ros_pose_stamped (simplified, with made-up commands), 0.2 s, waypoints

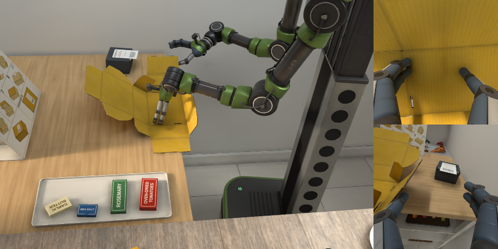R 544 -308 104, 95 15 -27, 22 -94 24, 109, tips 0 -64 146, 12 63 146, -12 63 146. L 584 27 20, 26 1 -97, 1 -100 -1, 95, tips 0 57 146, 12 -55 147, -12 -56 147. Base. Camera 462 1388 1096, 0 -77 -64, -100 -4 5
right_pose: {position: {x: 0.5445, y: -0.3081, z: 0.1041}, orientation: {x: 0.781, y: 0.165, z: 0.601, w: 0.029}}
right_gripper: {position: 0.1094}
right_thumb: {thumb_x: 0.0000, thumb_y: -0.0635, thumb_z: 0.1455}
right_index: {index_x: 0.0115, index_y: 0.0627, index_z: 0.1463}
right_middle: {middle_x: -0.0115, middle_y: 0.0632, middle_z: 0.1465}
left_pose: {position: {x: 0.5836, y: 0.0266, z: 0.0195}, orientation: {x: -0.991, y: -0.005, z: -0.132, w: 0.004}}
left_gripper: {position: 0.0948}
left_thumb: {thumb_x: 0.0000, thumb_y: 0.0565, thumb_z: 0.1459}
left_index: {index_x: 0.0115, index_y: -0.0551, index_z: 0.1466}
left_middle: {middle_x: -0.0115, middle_y: -0.0557, middle_z: 0.1468}
base: {forward: 0.0000, left: 0.0000, turn_left: 0.000}

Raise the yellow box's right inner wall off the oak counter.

right_pose: {position: {x: 0.5441, y: -0.2731, z: 0.1270}, orientation: {x: 0.785, y: 0.179, z: 0.594, w: 0.001}}
right_gripper: {position: 0.1099}
right_index: {index_x: 0.0115, index_y: 0.0628, index_z: 0.1463}
right_middle: {middle_x: -0.0115, middle_y: 0.0626, middle_z: 0.1463}
left_pose: {position: {x: 0.5807, y: 0.0272, z: 0.0082}, orientation: {x: -0.992, y: -0.001, z: -0.127, w: 0.016}}
left_gripper: {position: 0.0968}
left_thumb: {thumb_x: 0.0000, thumb_y: 0.0582, thumb_z: 0.1459}
left_index: {index_x: 0.0115, index_y: -0.0551, index_z: 0.1464}
left_middle: {middle_x: -0.0115, middle_y: -0.0562, middle_z: 0.1465}
